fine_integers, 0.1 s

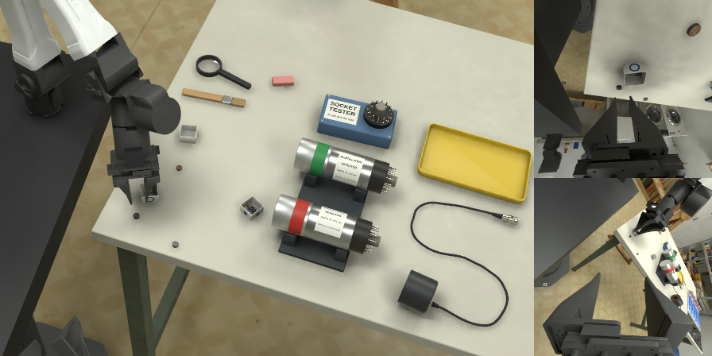R 253 -170 134, 9 84 -53, 71 32 63, 75. L 280 140 41, 20 -52 -83, 93 36 0, 22. Camera 550 -598 1175, -5 59 -81, 98 18 7
25281,-17014,13438,-10257,-23009,-13235,7500,28021,14037,4078,14856,21551,-4475,2218

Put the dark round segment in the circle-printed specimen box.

25286,-17026,13430,-10268,-23004,-13233,7500,27855,12979,3215,14669,21379,-4653,2218
